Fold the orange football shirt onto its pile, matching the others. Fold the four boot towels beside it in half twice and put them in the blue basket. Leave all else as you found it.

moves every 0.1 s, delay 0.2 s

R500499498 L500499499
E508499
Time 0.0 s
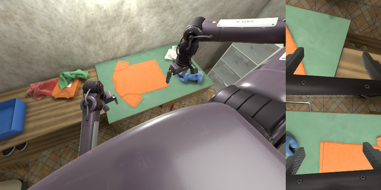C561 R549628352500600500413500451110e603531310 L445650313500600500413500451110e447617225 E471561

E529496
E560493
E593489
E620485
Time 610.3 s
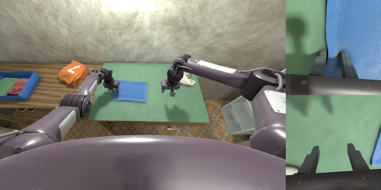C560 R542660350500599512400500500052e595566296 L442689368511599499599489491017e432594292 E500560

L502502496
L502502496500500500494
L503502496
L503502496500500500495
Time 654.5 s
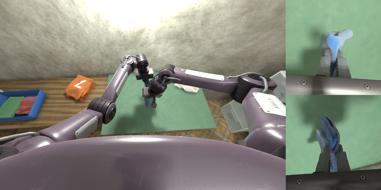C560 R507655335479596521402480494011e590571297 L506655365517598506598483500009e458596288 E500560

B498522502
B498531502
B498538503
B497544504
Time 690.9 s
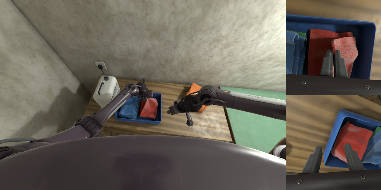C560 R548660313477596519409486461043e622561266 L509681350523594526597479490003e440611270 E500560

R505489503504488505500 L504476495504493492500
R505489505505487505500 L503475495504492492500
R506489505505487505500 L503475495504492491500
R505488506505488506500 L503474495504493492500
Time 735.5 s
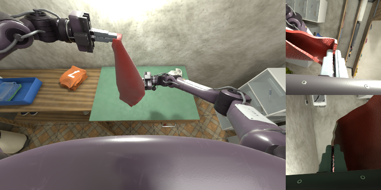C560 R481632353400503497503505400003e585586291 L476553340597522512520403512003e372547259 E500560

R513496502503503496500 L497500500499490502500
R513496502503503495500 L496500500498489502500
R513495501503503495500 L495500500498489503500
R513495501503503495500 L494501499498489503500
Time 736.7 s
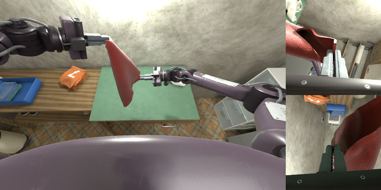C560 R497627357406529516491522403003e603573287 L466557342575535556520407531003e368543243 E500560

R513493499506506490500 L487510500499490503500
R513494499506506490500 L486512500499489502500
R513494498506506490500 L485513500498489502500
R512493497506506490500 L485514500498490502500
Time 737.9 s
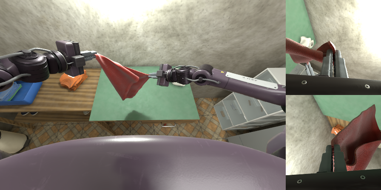C560 R509620354434557549483553417003e616561278 L447575344540546579512411545003e368541232 E500560

R503496494506506490500e498495505 L489517497499492502500
R503496493506506490500 L489517497499493502500
R504496493506506490500 L489518496498493501500
R504496492506506490500 L489518496498493501500
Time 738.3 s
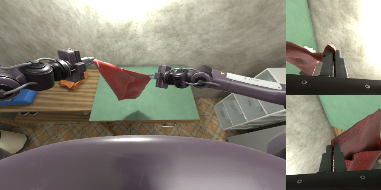C560 R511618352448561560484562423003e616559280 L442583343529548583509412547003e368540231 E500560

R503496492506505491500 L490519495499493502500
R503496492506505491500 L490519495499493502500
R503496492506506491500 L491519495499494501500
R502496492505506491500 L491519495499494501500
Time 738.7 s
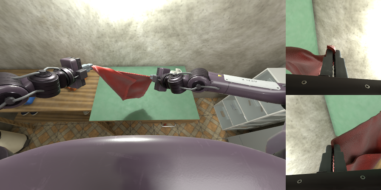C560 R512617349464561571488572432003e614559282 L436592342518550584506414550003e368540230 E500560

R501497492505505491500 L491518495499494501500
R501497492505505492500 L491518495499494501500
R502498491504505492500 L492518495499494501500
R502498491504505492500 L493517495499494502500
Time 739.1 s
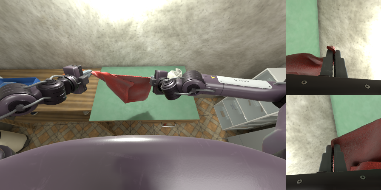C560 R513615345478560577493578438003e610561286 L432601340510552585502414552003e369540231 E500560

R501498491504504493500 L493516495499495502500
R500497492505504493500 L494516495500495501500
R500497492505504493500 L494515495500495501500
R501498493504504494500 L494514495499495501500
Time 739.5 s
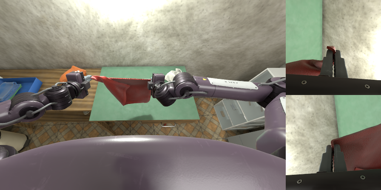C560 R512615342488557581497582443003e603569289 L429607339504553585501415553003e368542234 E500560

R501498493503504495500 L495513496499496501500
R501498494503503495500e488522495 L496511496500497501500
R501498496502502497500e492512499 L498507497500498500500
Re497503500
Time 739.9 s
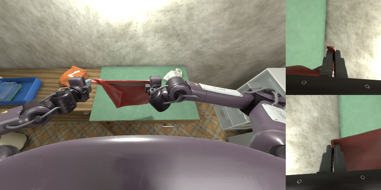C560 R512614340497554584502584446003e598580287 L427613337498553585499415553003e368544236 E500560

hold
hold
hold
hold
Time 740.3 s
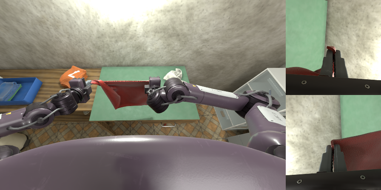C560 R512614340498553585502585447003e597582287 L427614337498553585498415553003e368544236 E500560

hold
hold
hold
hold
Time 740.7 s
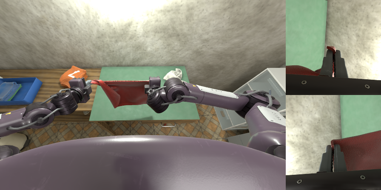C560 R512614340498553585502585447003e598582287 L427614337498553585498415553003e368544236 E500560

hold
hold
hold
hold
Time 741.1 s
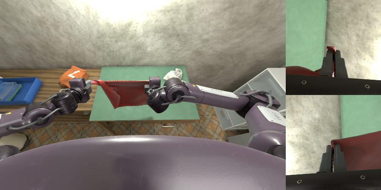C560 R512614340498553585502585447003e598581287 L427614337498553585498415553003e368544236 E500560

hold
hold
hold
hold
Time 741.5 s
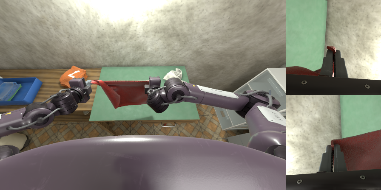C560 R512614340498553585502585447003e598581287 L427614337498553585498415553003e368544236 E500560

hold
hold
hold
hold
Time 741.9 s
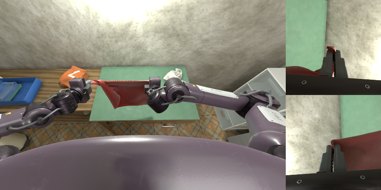C560 R512614340498553585502585447003e598581287 L427614337498553585498415553003e368544236 E500560

hold
hold
hold
hold
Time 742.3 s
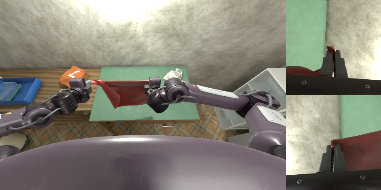C560 R512614340498553585502585447003e598581287 L427614337498553585498415553003e368544236 E500560

hold
hold
hold
hold
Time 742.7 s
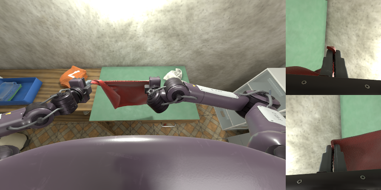C560 R512614340498553585502585447003e598581287 L427614337498553585498415553003e368544236 E500560

hold
hold
hold
hold
hold
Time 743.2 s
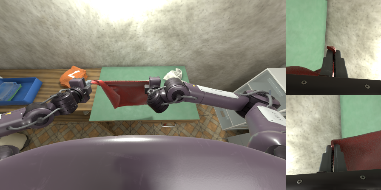C560 R512614340498553585502585447003e598581287 L427614337498553585498415553003e368544236 E500560

hold
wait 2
R505499499 L505499499501502499500
R509500500500500500500 L509500500502505498500
R511500500499500500500 L511500500503508497500
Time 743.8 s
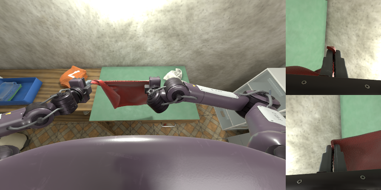C560 R513614340498553585502585447003e598581287 L428614337501553585498415553003e368544236 E500560

R511499500 L512499500503509496500
R511499500499500500500 L513499501503509496500
R513499501 L514500501504510495500
R514499501499500500500 L516500501504511495500
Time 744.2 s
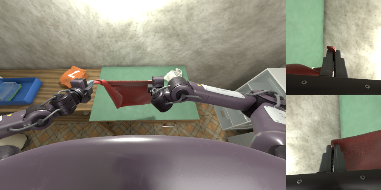C560 R517614340498554584502584446003e602578285 L432614338513549586500413549003e368544236 E500560

R514499502 L516499501504512495500
R515500502499500500500 L517498502505512494500
R515499502499500500500 L517499502505513494500
R516499501499500500500 L518499501505514494500
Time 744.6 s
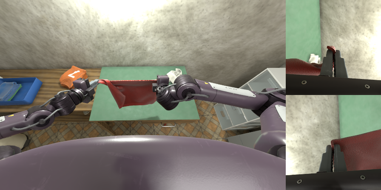C560 R524614342498556583502583444003e607572284 L440614340535540585501410543003e368545237 E500560

R516500501499500500500 L519498502505514494500
R516499502499500500500 L519498502505514493500
R516499502498500500500 L518499502505514493500
R517500502 L518499501505514494500
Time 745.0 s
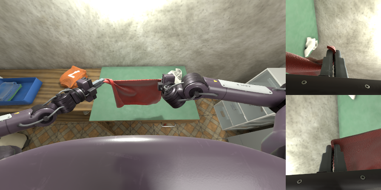C560 R529614343498557582501582443003e613563282 L447614341553532579501407537003e368548240 E500560

R517499502499500500500 L519498501506514494500
R517499502499500500500e510485490 L518498501506515495500e504511519
R517499502499500500500e510487489 L518499501506516497500
R517499503498500500500 L517498503507515498500
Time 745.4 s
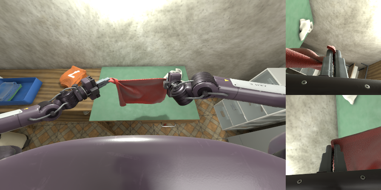C560 R537614345498559581501581441003e618556277 L455614342574519565500404528003e369553246 E500560

R516500503 L517499502506515498500
R516500502499500500500 L517499502506515498500
R516499502499500500500 L516499502506515498500
R515499502 L515499502506514498500
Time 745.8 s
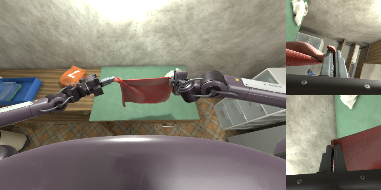C560 R544614346498561579501579439003e622553271 L463614343588511547502402519003e372557255 E500560

R515499502499500500500 L514499502506514498500
R514499502 L514499502506513498500
R514499503499500499500 L513499503505512498500
R513500502 L512499503505512499500
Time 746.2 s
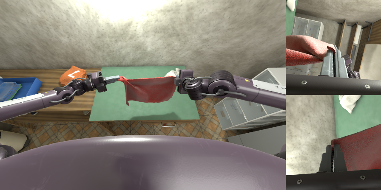C560 R549614347497562578501578438003e625551265 L468614345595505530502401511003e375562263 E500560

R512500502499500500500 L511499502505511499500
R511500501 L510499501504510498500
R510499501499500500500 L509499501504510498500
R509499500 L508499501504509499500
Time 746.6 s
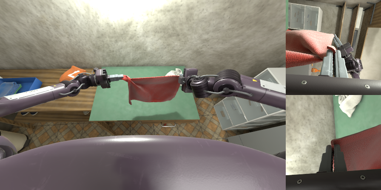C560 R555614349498563577501577437003e626550261 L473614346599501512501400504003e380565271 E500560

R508499501499500500500 L506499501505507500500
L503499500510504500500
R501499499 L501500499517501500500
L500500498522500500500
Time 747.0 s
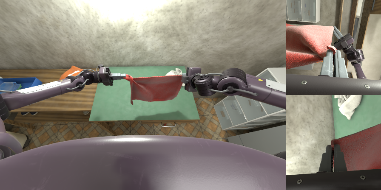C560 R558614350497564576502576436003e627549259 L476614347600500503500400495003e384566277 E500560

L499499499525500501500
L499499499528500501500
L500499499531500501500
L500499499533500501500
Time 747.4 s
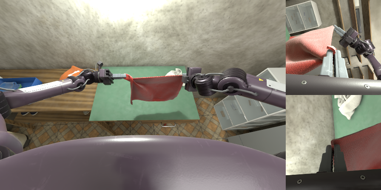C560 R558614350497564576502577436003e627549259 L476614347600500503501412453003e385565278 E500560

L500499499534500501500
L500499498536500500500
L500499498537500501500
L499499498538500501500
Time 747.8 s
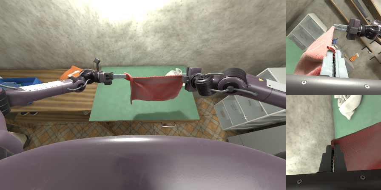C560 R558614349497564576501577436003e627549259 L476614347600499503502448415003e386564280 E500560

L499499498539500501500
L500499499539500501500e508497510
L500499499539500501500
L500499499539500501500
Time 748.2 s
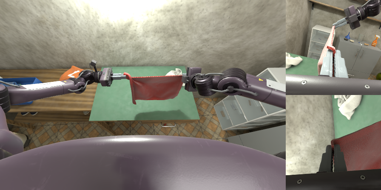C560 R558614350497564576502577436003e627550259 L476614347600500503503504400003e387562283 E500560

L500500498538500501500
L500499498537500501500
L500499498535500501500
L500499499533500501500
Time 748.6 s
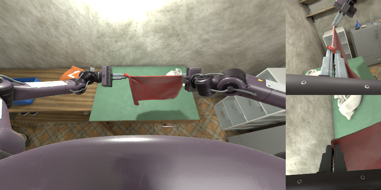C560 R558614349497564576502577436003e627550259 L476614347600500503502558418003e389560286 E500560

L500499499532500501500
L500499498529500501500
L500499498526500501500
L500499498524500501500
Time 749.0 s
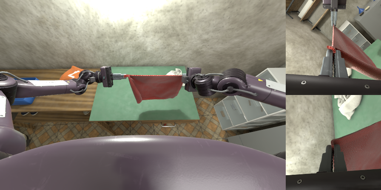C560 R558614349497564576502577436003e627550259 L476614347600500503501586448003e391559289 E500560

L500499498520500500500
L500499499511500500500
hold
L500499499501500500500
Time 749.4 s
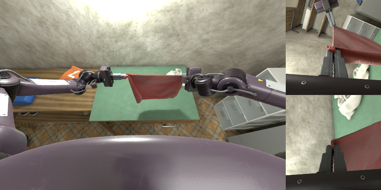C560 R558614349497564576501577436003e627550259 L476614347600500503501596474003e393558290 E500560

hold
hold
L499498498
hold
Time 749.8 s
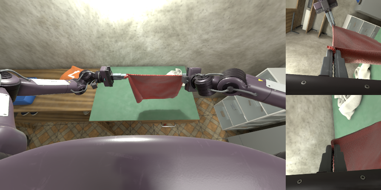C560 R558614349497564576501577436003e627550259 L476614347600500503501597474003e393558290 E500560

R499500499
hold
hold
hold
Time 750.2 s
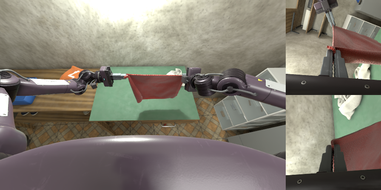C560 R557614350498564576501577436003e627550259 L476614347600500503501597474003e393558290 E500560

hold
hold
hold
hold
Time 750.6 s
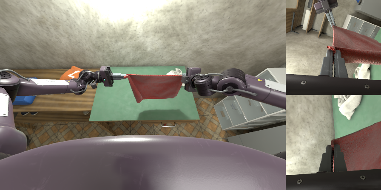C560 R557614350497564576501577436003e627550259 L476614347600500503501597474003e393558290 E500560

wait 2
R500502499e499502503 L500502498e504505503
R500508499e499508503 L500509498e504512503
R500516498e499515503 L500516499e503520502
R500523498e499521502 L500522499e503526501
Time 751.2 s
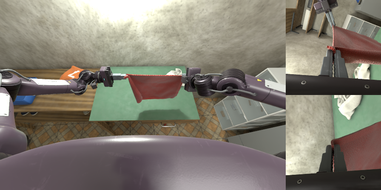C560 R557615350497564577501577436003e627550259 L476615347600500503500597474003e393559291 E500560

R500522499e499521502 L500522499e502525501
R500520499e499521502 L500520498e502524501
R500518499e499520502 L500518498e501522500
R500517498e499518502 L500517498e501521500
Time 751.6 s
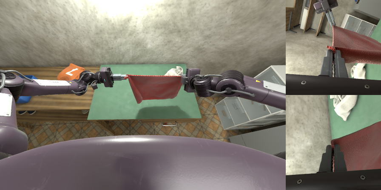C560 R557616349497564576502576436003e627549259 L476616347600500503501597474003e394559291 E500560

R500516498e499517503 L500515498e501519501
R500519498e499520503 L500518499e502522501
R500518499e499521502 L500518499e501522501
R500513499e499519502 L500513499e499518500
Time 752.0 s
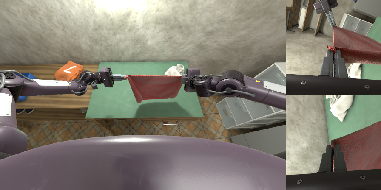C560 R557616350497564577501577436003e627550259 L476616347600500503501597474003e394559291 E500560

R500505499
hold
hold
hold
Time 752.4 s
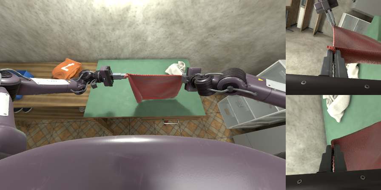C560 R557614350497564577501577436003e627549259 L476614347600500503501597474003e393558290 E500560

L500500498
hold
hold
hold
hold
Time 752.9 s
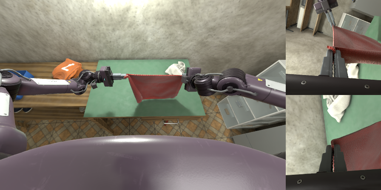C560 R557614350497564576501577436003e627549259 L476614347600500503501597474003e393558290 E500560

hold
hold
hold
R502501494499500500500 L501500495499500501500
